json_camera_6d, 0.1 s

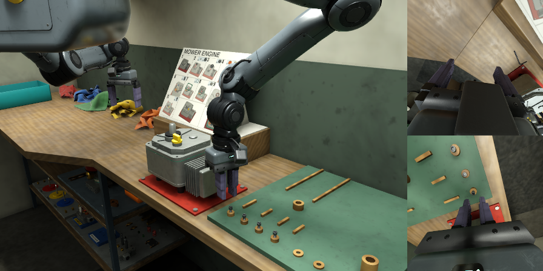R 59 143 900, 4 94 34, -88 19 -43, 22. L -291 -121 1325, 4 94 34, 94 8 -34, 94. Base. Camera 521, -4 -94 -34
{"right": {"position": [0.059, 0.143, 0.900], "rotation": [0.471, 0.284, -0.835, -0.882, 0.192, -0.431], "gripper": 0.022}, "left": {"position": [-0.291, -0.121, 1.325], "rotation": [0.344, -0.333, 0.878, 0.938, 0.085, -0.336], "gripper": 0.094}, "base": [0.000, 0.000, 0.000]}

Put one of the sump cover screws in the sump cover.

{"right": {"position": [0.060, 0.152, 0.902], "rotation": [0.471, 0.286, -0.835, -0.882, 0.193, -0.431], "gripper": 0.022}, "left": {"position": [-0.291, -0.121, 1.325], "rotation": [0.345, -0.333, 0.878, 0.938, 0.084, -0.336], "gripper": 0.094}, "base": [0.000, 0.000, 0.000]}
